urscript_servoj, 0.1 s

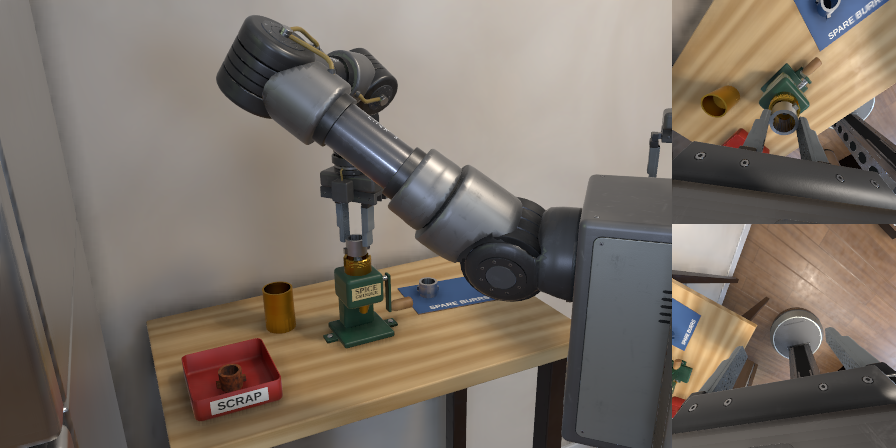R joints 152 -10 -132 93 -28 58 -157, 455 29 1114, 0 0 -100, 0 -100 0, 110. L joints 16 128 -16 123 -71 32 107, 278 556 1034, 0 0 -100, -18 -98 0, 37. Torso joints 645. Camera -648 154 1436, 85 40 -35, 41 -91 -6
servoj([2.6499, -0.1767, -2.3033, 1.6146, -0.4860, 1.0127, -2.7399]) # right
rq_move(0) # right
servoj([0.2827, 2.2380, -0.2875, 2.1530, -1.2360, 0.5548, 1.8757]) # left
rq_move(169) # left
set_torso([0.645])

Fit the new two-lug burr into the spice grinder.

servoj([2.6502, -0.1756, -2.3031, 1.6163, -0.4859, 1.0117, -2.7397]) # right
servoj([0.2841, 2.2347, -0.2903, 2.1568, -1.2352, 0.5498, 1.8792]) # left
rq_move(182) # left
